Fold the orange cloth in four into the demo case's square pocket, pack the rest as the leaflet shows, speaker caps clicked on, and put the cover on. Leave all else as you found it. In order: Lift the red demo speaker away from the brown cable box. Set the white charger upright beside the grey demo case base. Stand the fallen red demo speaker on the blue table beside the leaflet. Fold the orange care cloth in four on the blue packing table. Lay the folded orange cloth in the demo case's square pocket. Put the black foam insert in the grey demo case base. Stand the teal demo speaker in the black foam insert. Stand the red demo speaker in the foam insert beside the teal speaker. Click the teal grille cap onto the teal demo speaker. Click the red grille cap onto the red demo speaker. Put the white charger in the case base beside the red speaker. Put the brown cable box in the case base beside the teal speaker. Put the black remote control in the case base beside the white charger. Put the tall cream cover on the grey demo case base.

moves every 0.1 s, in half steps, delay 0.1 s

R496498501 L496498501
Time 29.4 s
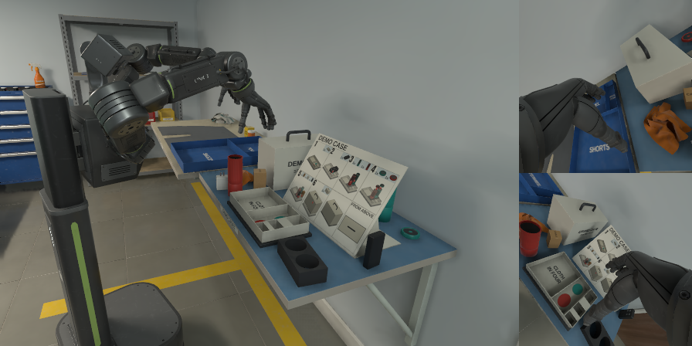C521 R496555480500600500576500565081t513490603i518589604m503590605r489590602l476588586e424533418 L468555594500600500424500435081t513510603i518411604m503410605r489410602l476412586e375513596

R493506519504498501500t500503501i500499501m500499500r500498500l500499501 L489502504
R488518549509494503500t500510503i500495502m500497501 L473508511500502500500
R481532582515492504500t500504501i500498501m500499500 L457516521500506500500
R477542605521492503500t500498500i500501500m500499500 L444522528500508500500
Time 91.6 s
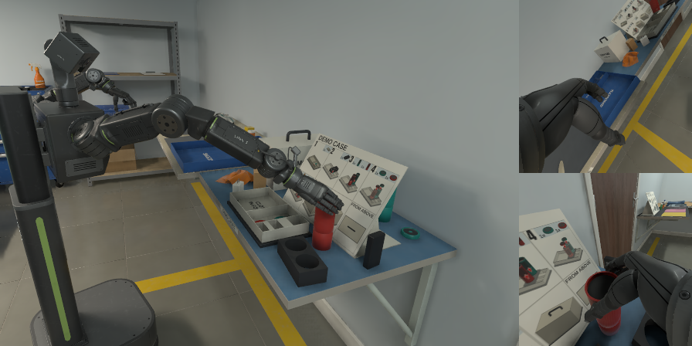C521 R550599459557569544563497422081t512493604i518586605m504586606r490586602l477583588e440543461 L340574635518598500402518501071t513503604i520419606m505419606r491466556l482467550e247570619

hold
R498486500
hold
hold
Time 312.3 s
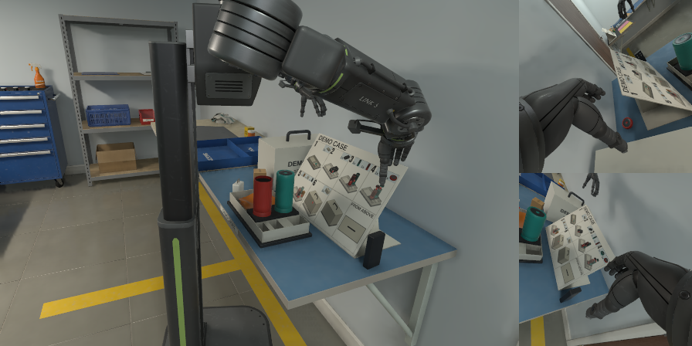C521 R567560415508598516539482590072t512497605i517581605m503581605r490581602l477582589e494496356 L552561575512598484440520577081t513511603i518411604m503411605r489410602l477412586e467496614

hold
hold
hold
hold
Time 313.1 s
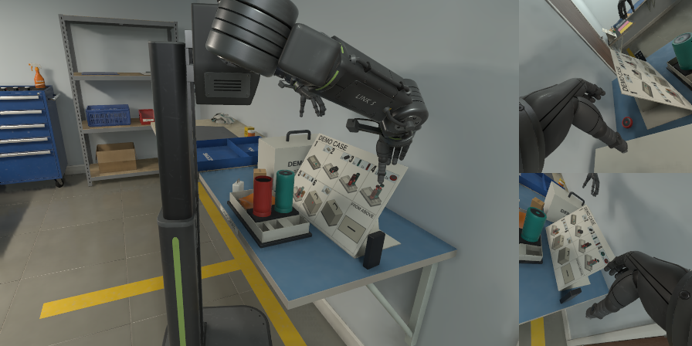C521 R567560414508598517539482590072t512497605i517581605m503581605r490581602l477582589e494496356 L552561574512598484440520577081t513511603i518411604m503411605r489410602l477412586e468496614

L513526484495496505500t500499500i500503501m500501500r500501500l500501501
L528554473488494512500t500498501r500504500l500503502
L544584470479488520500t500491503i500506502m500504501
L555600477473486523500t500497501i500501500m500503500
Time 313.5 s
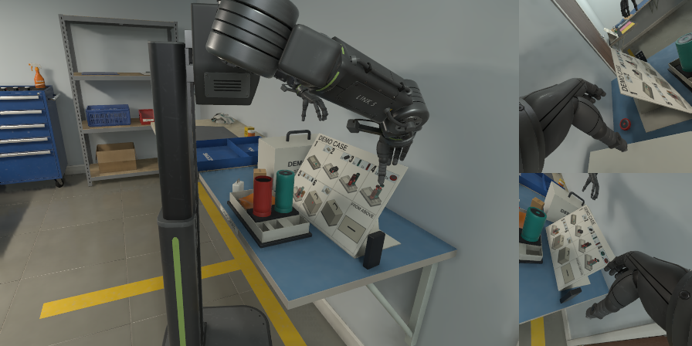C521 R568561413508598517539482590072t512497605i517581605m503581605r490581602l477582589e494496356 L557568570507597478436521574081t513508604i518415605m503412605r490413602l477414587e476499615

L568606480475480522500
L578606481481476519500
L585600477490472514500
L589598475502470510500
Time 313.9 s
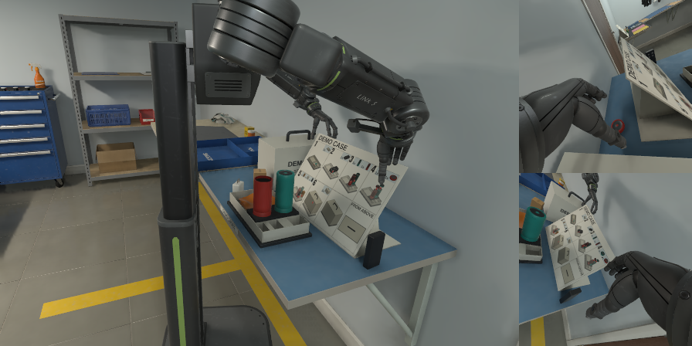C521 R568561414507598517539482590072t512497605i517581605m503581605r490581602l477582589e494496356 L568584567499594466427522564078t513506604i517418606m503414605r490414602l477415587e490507613

L588596471513470506500
L588598467523470502500
L581600462531470501500
L572604455535472500500
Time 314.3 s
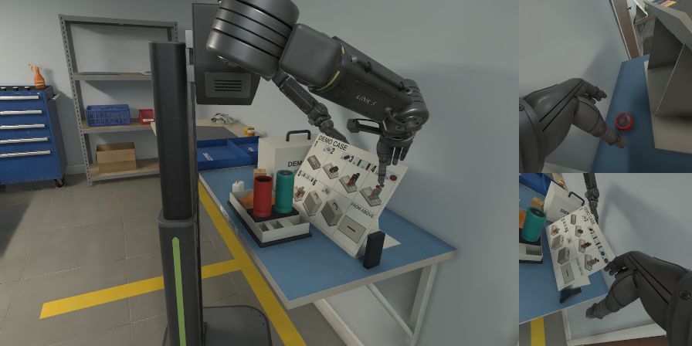C521 R568561413508598517539482590072t512497605i517581605m503581605r490581602l477582589e494496356 L583602562499596472416514552078t513506604i517418606m503414605r489414602l477415587e507517606

L557608452538472500500
L545608454538474500500
L529596465533476501500
L516578477522482500500
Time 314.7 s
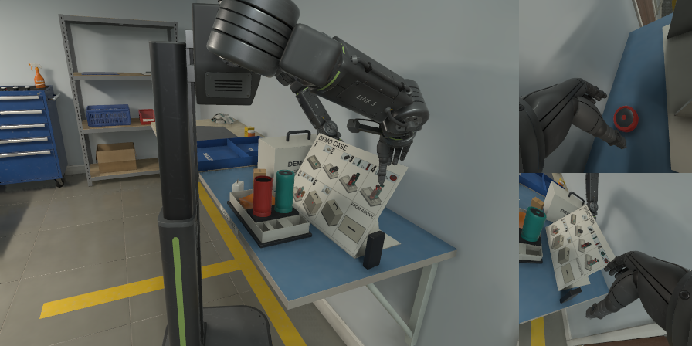C521 R568561413507598517539482590072t512497605i517581605m503581605r490581602l477582589e494496356 L594623554500600494407502538078t513506604i517418606m503414605r489414602l477415587e533520586

L506550489
L499524496506496499500
hold
L496500503
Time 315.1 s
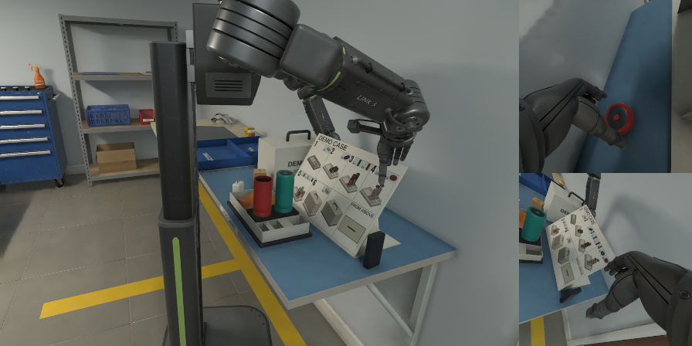C521 R568561413507598517539482590072t512497605i517581605m503581605r490581602l477582589e494496356 L595630553500600500406500534078t513506604i517418606m503414605r489414602l477415587e536524579

hold
hold
hold
L499500504
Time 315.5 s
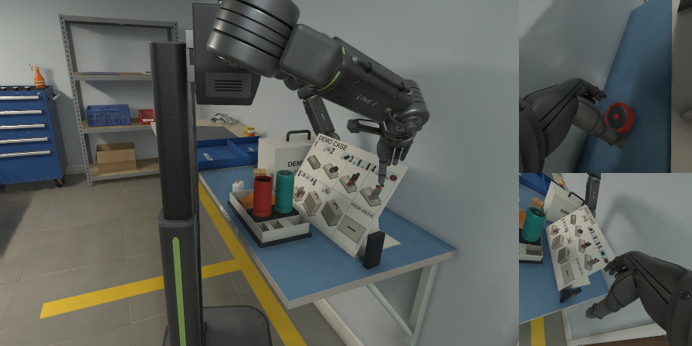C521 R568561413507598517539482590072t512497605i517581605m503581605r490581602l477582589e494496356 L594630553500600500406500534078t513506604i517418606m503414605r489414602l477415587e537523579

hold
hold
hold
L498498502
hold
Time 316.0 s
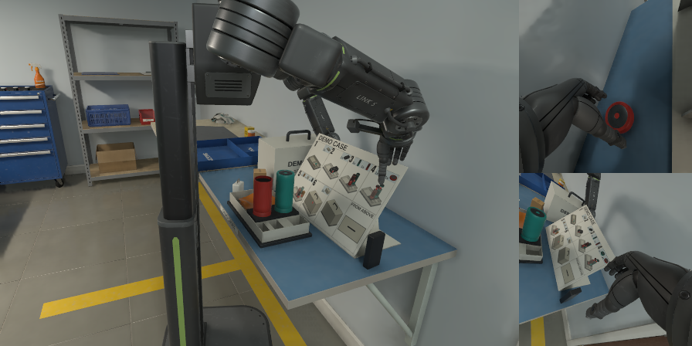C521 R568561413507598517539482590072t512497605i517581605m503581605r490581602l477582589e494496356 L595630553500600500406500534078t513506604i517418606m503414605r489414602l477415587e536524579

hold
L498516500
L498532498500498500500
L497544496
L497540496
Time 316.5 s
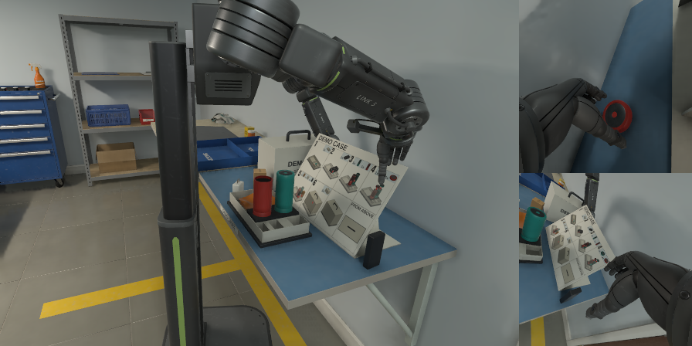C521 R568561413507598517539482590072t512497605i517581605m503581605r490581602l477582589e494496356 L595633553500600500406500533078t513506604i517418606m503414605r489414602l477415587e536526578

L498526498
L496512501
hold
hold
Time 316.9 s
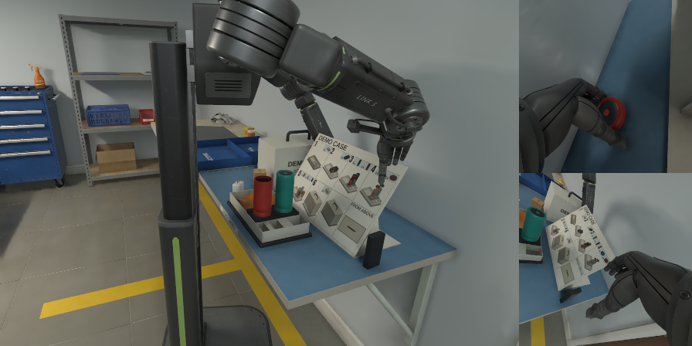C521 R568561413507598517539482590072t512497605i517581605m503581605r490581602l477582589e494496356 L594638553500600500406500533078t513506604i517418606m503414605r489414602l477415587e533533576

hold
Lt500495500i500500499m500505500r500505500l500504502
Li500500499
Lt500496500i500499499m500505500r500504500l500504502
Lt500496500i500497498m500505500r500505500l500504502
Lt500496500m500505500l500504502
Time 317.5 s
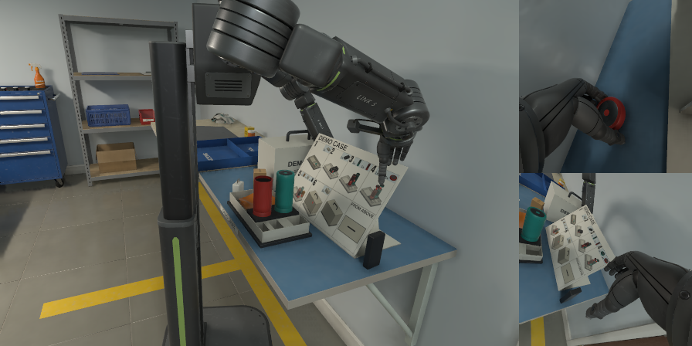C521 R568561413507598517539482590072t512497605i517581605m503581605r490581602l477582589e494496356 L594638553500600500406500533068t513501605i517421607m503420605r490419602l477419590e533533576

Lt500496500i500495498m500505500r500505500l500504502
Lt500496500i501492498m500505500r500505500l500504501
Lt500496500m500505500r500505500l500505501
Lt500496500m500505500r500505500l500504500
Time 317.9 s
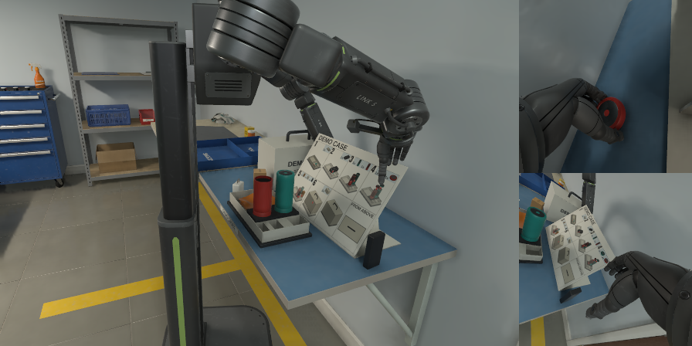C521 R568561413507598517539482590072t512497605i517581605m503581605r490581602l477582589e494496356 L594638553500600500406500533062t513497605i517419607m503425605r490424602l477425592e533533576

Lt500501500m499500500r500501500l500500499
Lt500484499i499508502m500504499r500497500l500493498
Lt502467495i499517503m500508499r500497500
Lt503457488i499523503m501513498
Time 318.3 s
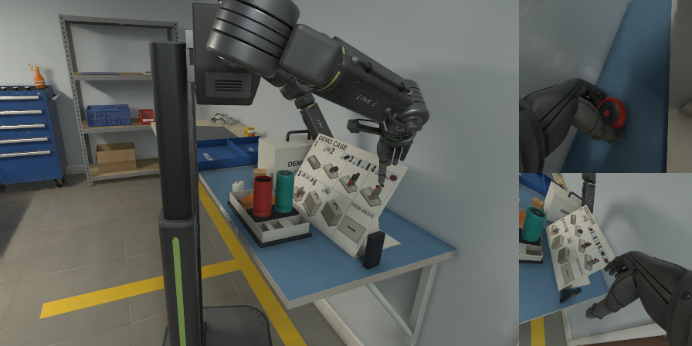C521 R568561413507598517539482590072t512497605i517581605m503581605r490581602l477582589e494496356 L594638553500600500406500533061t513494605i518415606m503427605r490427602l478429593e533533576

Lt502464489i500518501m501519497
Lt502463487i500521499m501523495r500503500l500503500
hold
Li499519499r500503500
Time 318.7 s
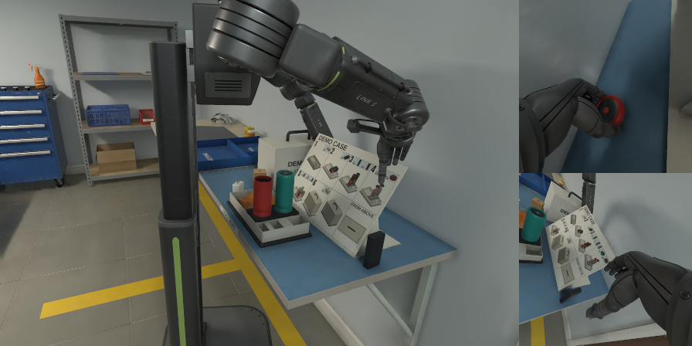C521 R568561413507598517539482590072t512497605i517581605m503581605r490581602l477582589e494496356 L594638553500600500406500533051t514488605i518424607m503424605r490427602l477426592e533533576

Lt502462487i499517500m501523496
hold
hold
R495496497 L500464500500502500500
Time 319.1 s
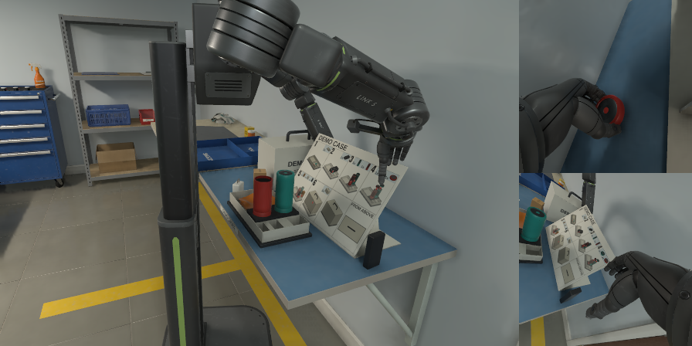C521 R568561413507598517539482590072t512497605i517581605m503581605r490581602l477582589e494496356 L594638553500600500406500533052t514488605i517423607m502424605r490429602l477427591e533533576

R492494491 L500426500
R489492484 L499388504500504500500
R486490480 L495372507500506500500t500462487i499519500e520378543
R484488478500502500500 L493362509500510500500e506376546
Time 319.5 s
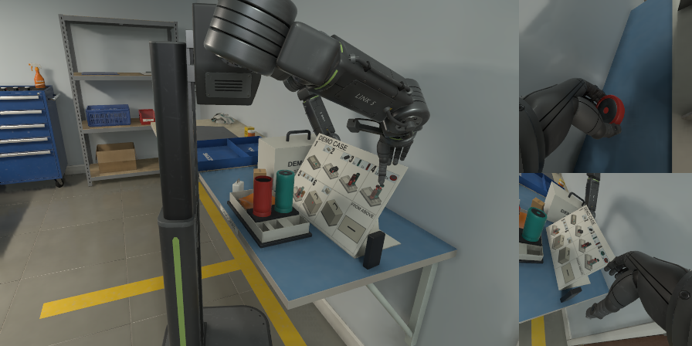C521 R567560411507598517539482590072t512497605i517581605m503581605r490581602l477582589e492495356 L595625553500600500406500534052t514488605i517423607m502424605r490429602l477427591e538516581

R484486476 L493360509500510500500e492384546
R483486474 L493360509498512502500e477386546
R483486470500502500500 L491360508498512502500e464400549
R483488470 L491358506498514502500e452410551
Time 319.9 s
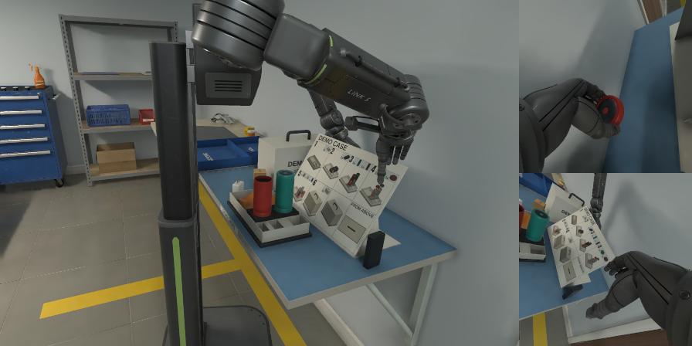C521 R565558407508598517540481590072t512497605i517581605m503581605r490581602l477582589e488493356 L594602554500600501408500540052t513488605i517423607m502424605r490429602l477427591e534496590

R481488471500502500500 L486358502498516502500e445416548
R481486471500502500500 L482360499498518502500e446424540
R482486468 L474362492498520502500e441430536
R482486468500502500500 L467364483498524500500e432454542
